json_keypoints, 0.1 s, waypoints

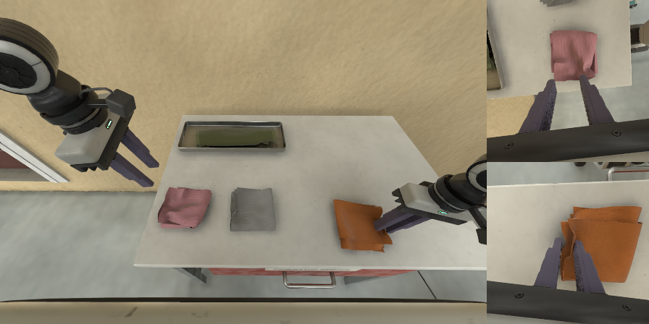R 319 -380 825, 0 13 -99, 20 97 13, 20. L 385 214 982, 9 -14 -99, -100 -1 -9, 38. Base. Head 0 52. Camera 145 0 1328, 62 0 -79, 0 -100 0
{"right": {"points": [318.4, -395.7, 944.3, 315.0, -399.9, 822.7, 322.9, -361.0, 827.8]}, "left": {"points": [374.4, 230.3, 1100.6, 356.0, 213.4, 979.7, 414.2, 213.8, 984.9]}, "base": [0.0, 0.0, 0.000], "head": [0.002, 0.907]}

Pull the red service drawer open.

{"right": {"points": [315.8, -417.0, 945.4, 312.0, -421.7, 823.9, 320.0, -382.7, 828.7]}, "left": {"points": [376.2, 230.7, 1100.7, 356.0, 213.6, 980.1, 414.2, 213.6, 984.5]}, "base": [0.6, 0.0, 0.000], "head": [0.002, 0.908]}
